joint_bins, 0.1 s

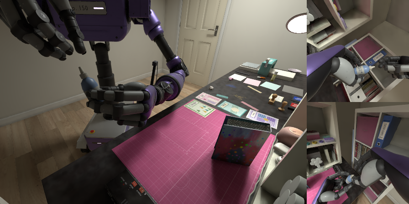R joints 127 0 -112 86 72 -52 120, 841 238 408, 18 48 -86, 98 -19 9, 33, tips 27 52 218, 41 112 219, 11 112 219, -18 70 116, -37 68 104. L joints 20 37 -20 99 -14 10 144, 867 290 275, 37 -91 21, -90 -41 -18, 36, tips 27 -50 218, 41 -113 219, 11 -112 219, -18 -75 98, -39 -73 89. Torso joints 404. Camera 1225 467 487, -84 -1 -54, -3 100 2

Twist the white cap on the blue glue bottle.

124 123 134 119 133 114 123 51 128 128 128 128 128 128 128 128 128 128 128 128 128 128 128 128 128 128 128 128 128 128 32 128 128 128 128 128 128 128 128 128 128 128 128 128 128 128 128
